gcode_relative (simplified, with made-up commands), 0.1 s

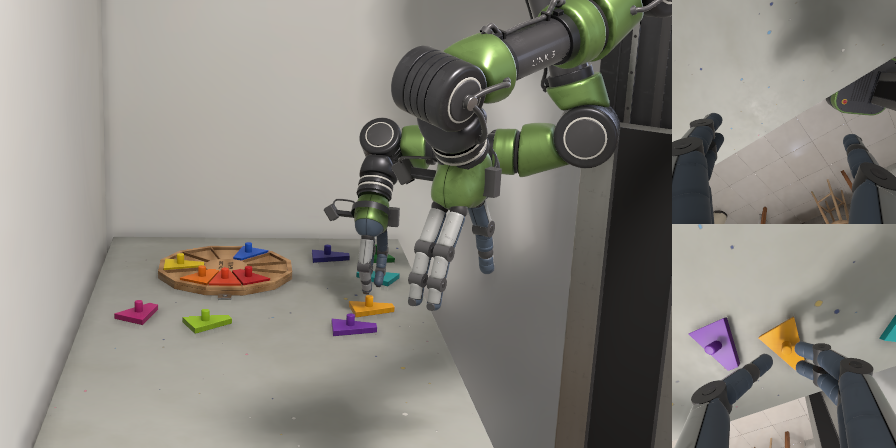R 208 -378 57, 0 1 -100, -94 -34 0, 24, tips 0 -21 146, 12 20 147, -12 20 147. L 682 30 276, 0 0 -100, -100 0 0, 126, tips 0 75 145, 12 -74 147, -12 -74 147. Base. Camera 1763 577 680, -80 -53 -28, -56 83 3

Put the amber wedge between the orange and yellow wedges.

T1 G91 G1 X0.0 Y0.0 Z0.0 A0.0 B0.0 C0.0 S23.8
